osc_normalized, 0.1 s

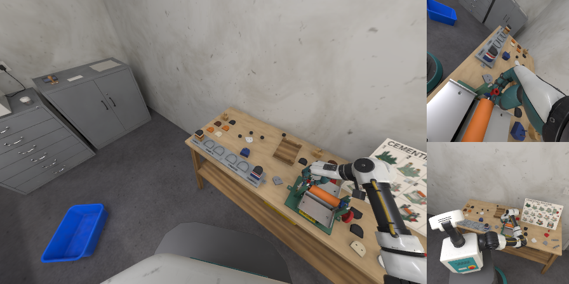R 436 -353 129, 2 3 -100, 48 87 4, 9, tips 14 33 124, 23 59 125, 7 56 125, -10 43 56, -22 42 51. Base. Camera 69 10 727, 65 13 -75, 19 -98 0

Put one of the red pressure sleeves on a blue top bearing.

[0.000, 0.000, 0.000, -0.005, 0.000, -0.006, 1.00, -0.002, -0.025, 0.005, 0.001, 0.011, 0.001, 0.000, 0.012, 0.004, 0.000, 0.000, 0.000, 0.000, 0.000, 0.000, 0.000, 0.000, 0.000]
